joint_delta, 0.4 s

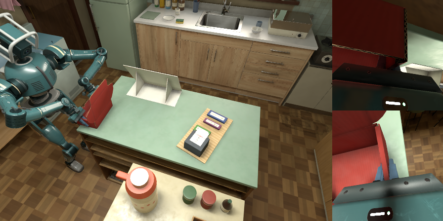R joints 101 26 -123 123 -134 67 -73, 439 -74 888, 55 6 -83, 10 -100 0, 10. L joints 77 46 -99 132 -144 85 -83, 423 156 892, 57 5 -82, -10 100 0, 10. Torso joints 387. Base. Camera 1269 -648 1945, -25 62 -74, 93 37 -1

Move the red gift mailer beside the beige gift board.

R496507494503482495502499 L486498488483482495504499 B500500500
